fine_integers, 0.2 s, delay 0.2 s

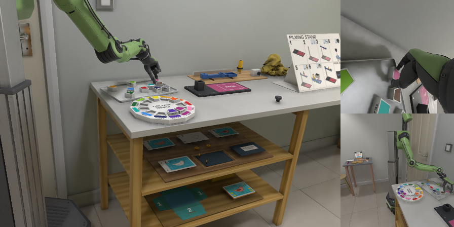R 584 -460 30, -5 -42 -91, 99 -14 1, 19, tips 15 23 124, 15 71 125, 6 43 74, -10 41 66. Base. Camera -992 -649 488, 92 6 -38, 9 -99 6
58427,-46050,3040,21259,18467,-4627,1944,1480,2263,12420,1503,7068,12547,615,4346,7399,-1013,4065,6580,0,0,0

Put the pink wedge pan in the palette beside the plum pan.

58458,-46030,3076,21256,18486,-4604,291,1591,3298,12215,1612,5874,12254,619,4334,7159,-1012,3992,6281,-1,0,-1
